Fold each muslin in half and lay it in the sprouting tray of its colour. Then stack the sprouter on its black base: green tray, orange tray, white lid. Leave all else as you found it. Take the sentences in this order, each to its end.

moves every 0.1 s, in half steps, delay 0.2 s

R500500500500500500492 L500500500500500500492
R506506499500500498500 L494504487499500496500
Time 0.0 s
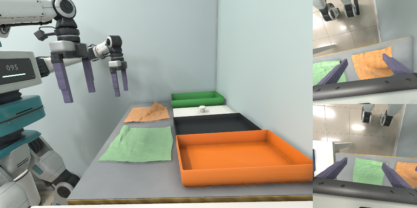C517 R433531383500600500513500599128e381476330 L449549467500600500513500599128e398491522

R512518500499500492478 L483510468499500492478
R522532500498502486500 L471518446498502486500
R530542499497502482474 L459524426497502482484
R536548498497502480500 L451528413496502478500
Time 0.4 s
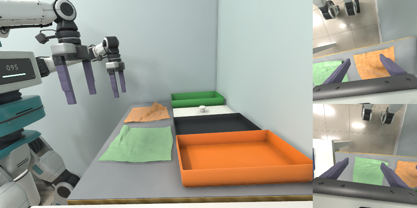C517 R435535383506600499514500599106e381477329 L445551461506600499514500599106e398492522

R536548500496502478485 L451528409496502478486
R536548500496500478500 L451528411494502479500
R536548500496500478486 L451528411494502479485e523498452
R536548500496502478500 L451528411494502479500e525494439
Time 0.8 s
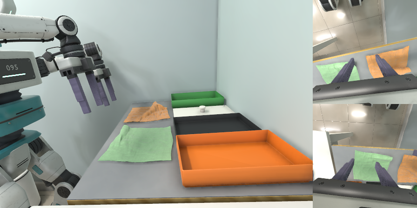C517 R443545383521598496515501599077e382481328 L435557441523597497515500599078e402493516

R536546500498502478486 L451526411496502478486
R536546500498502478500 L451526411496502478500
R536546498496502478493 L451526413494502479493
R530540499497500480500 L459522426495502483500
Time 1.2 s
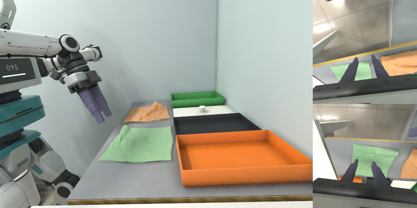C517 R451556383536593494517500599049e383485327 L424563421539592494516499599049e408492499

R522530500498500486500 L469516444496502487500
R514516500499500492500 L482508466
L492504489500500498500
L500500498
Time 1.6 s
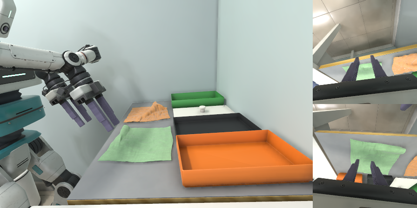C517 R456562383546589492517500599042e384488327 L417567409548587491518500598042e410493485

hold
hold
B504500501
B515500503
B530500506
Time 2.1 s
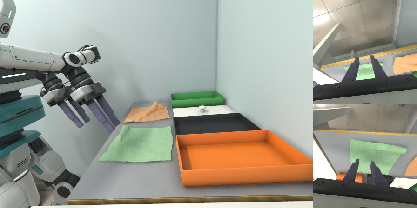C517 R457563383546588492517500599042e385489327 L417567408548587492517500598042e410494483

B543500509
B553501511
B558501512
B559501512
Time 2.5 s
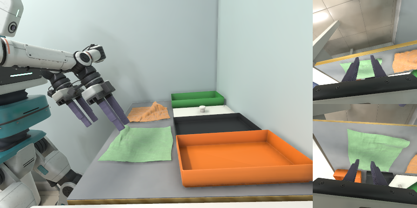C517 R472563384546588493515500599042e404489327 L432567409549587493515500599042e426494484

B555500512
B548500510
B537500508
B524500505
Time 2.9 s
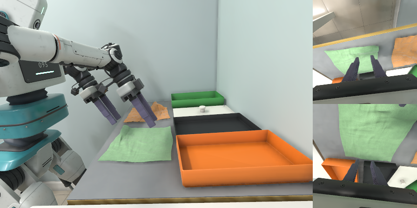C517 R498563387546588495511500599042e431489328 L457567410549587494512500599042e448494485

B510500502
hold
hold
hold
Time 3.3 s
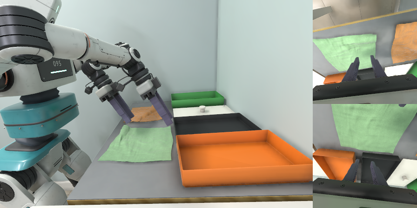C517 R508563388546589495510500600042e439489328 L466567411549587495510500599042e454494485

hold
hold
hold
R496506501499500496500 L491506483
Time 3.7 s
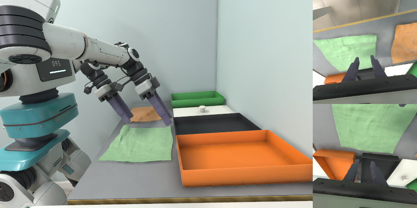C517 R507563388547588495510500600042e438489328 L466567411549587495510500599042e453494485

R492514503498502490500 L480514463
R488524504500502486500 L470520442500500498500
R487530506499500484500 L464522431
R488534504500500486500 L471520444
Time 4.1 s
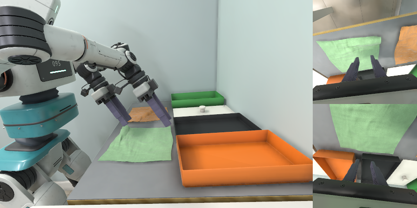C517 R506566389552585494511500599042e438490327 L462569403549587495510500599042e454495476

R492534503498500490500 L482512464
R496522503 L491506485
L497502494500502500500
L500500500
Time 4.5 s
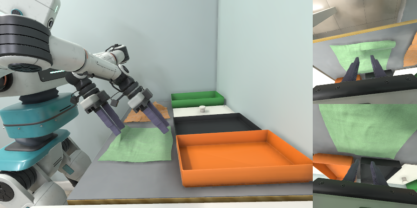C517 R504572390558581494511500599042e439493327 L458572395550587495510500599042e453498466

hold
hold
R500500500
R500510500 L500508500
R500526500500502500500 L502524500
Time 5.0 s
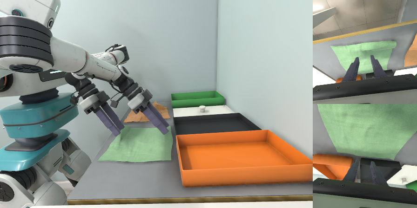C517 R504572390558581494511500599042e439493327 L458572395550587495511500599042e453497466

R500538500 L502538500
R502542500 L500544502
R500538500 L500540502
R500528500 L500528500
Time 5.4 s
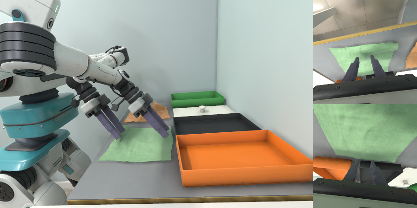C517 R504578390558581493511500599042e440497329 L458578395550587495511500599042e453501465

R500518500 L500516498
hold
hold
R500506500500500500490 L500506500500500500490
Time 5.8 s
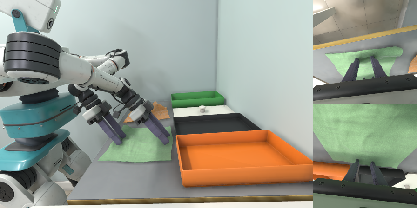C517 R504583390558581493511500599042e441499329 L458583395550586495511500599042e453503464

R500506500500500500490 L500506500500500500490
R500506500500498502490 L500506500500500502490
R498506498500498502490
R498506498500500502490 L502506500
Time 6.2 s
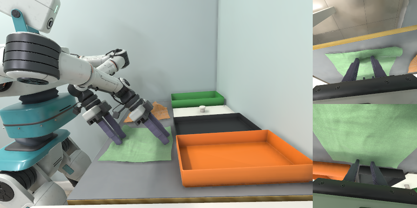C517 R504583390559580493511500599032e441499329 L458583395551586495511500599042e453503464

R498506498500500502490 L502506502500498500490
R498506500500498502490 L502506502500498500490
R498506500500498502490 L502506502500498500490
R498506500500498502493
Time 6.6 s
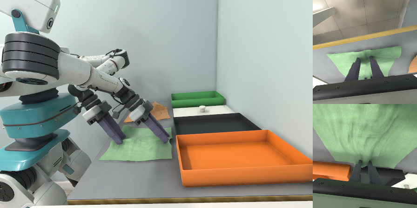C517 R504583390559581494511500599023e441499329 L458583395550586495510500599032e453503464

R498506500500498502493 L502506500500498502490
L502506500500498502490
R500506500500500500495 L500506500500500502493
L500506500500500500493
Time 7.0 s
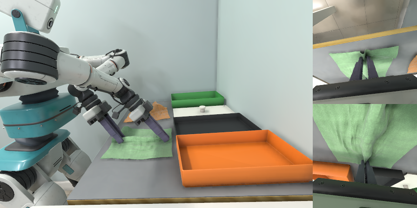C517 R504583390559581495509500600004e440499328 L458583395550586495509500600014e453503464

R500506500500500502500
hold
hold
R500484500 L500484502
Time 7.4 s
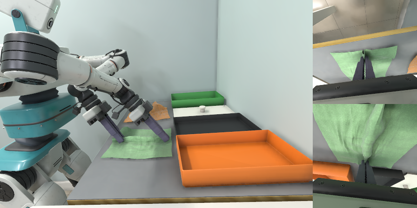C517 R504583390559581494509500600002e440499328 L458583395551586495509500600005e453503464

R500458500 L500458502
R500424500 L500424500500500500495
R498404500 L498404500
R500396500 L500396500
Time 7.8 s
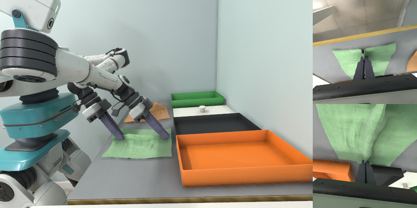C517 R504579390559581495509500600002e440497327 L459579395550586495509500600003e453501465

R502396500 L502396500
R508398499502502500500e481446495 L508398501504502499500
R520404497506504497500 L521404505506504497500
R549430492511508492500 L552432510513508494500
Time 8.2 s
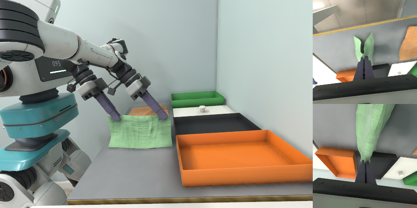C517 R504557390558581495509500600002e437486325 L458557395550586495509500600002e452489467

R577460485518512489500 L583460513520512489500
R592482483524514488500 L602482516522514486500
R596488482526516486500 L604488515524514486500
R594490483524516484500 L606490517524516484500
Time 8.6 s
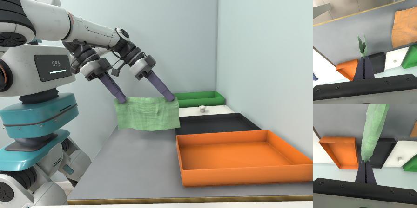C517 R516541388562578499516489598002e435483324 L472541397555584501516488598002e450480470

R594490483524516484500 L606490515524516484500
R594490483526516484500 L608490517524516484500
R592490483526516484500 L608490515526518484500
R592492483526516484500 L608492515526518486500
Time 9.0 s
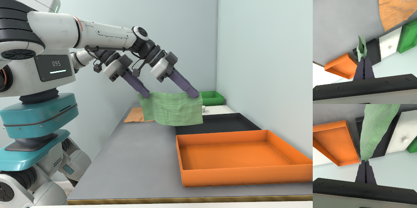C517 R537538384570571505525469592002e438489327 L495539401563577510524468592002e449480469

R593492485526514484500 L609492512524516486500
R591494485524514484500 L609494511524516484500
R585496486522516484500 L603496510522516484500
R567498489518514487500 L583498509518514487500
